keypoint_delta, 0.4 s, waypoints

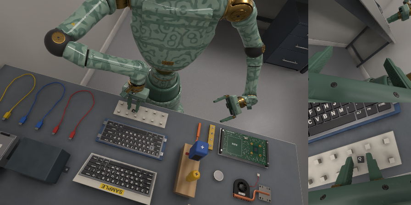R -47 767 399, -12 94 -33, -94 0 34, 28. L 435 911 471, -92 9 -39, -38 -51 77, 110. Base. Camera 1658, 6 87 49, 100 -7 0

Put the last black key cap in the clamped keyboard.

R499519500 L500500500 B500500500
